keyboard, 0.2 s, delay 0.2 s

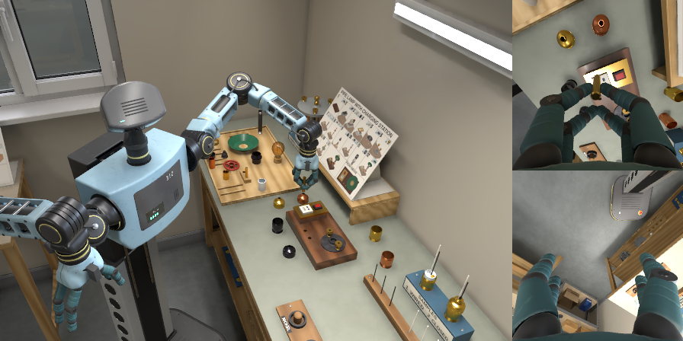R -343 751 565, 0 100 0, 51 0 86, 112, tips 19 -66 131, 19 66 131, -19 66 131, -19 -66 131. L 183 986 1252, 0 100 -1, 100 0 -6, 6, tips 19 9 130, 19 -13 131, -19 -6 130, -19 5 130. Base. Camera 1175, 0 59 80, 100 0 0

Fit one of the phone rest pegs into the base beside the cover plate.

L> a4 f6 s15 e1 x6
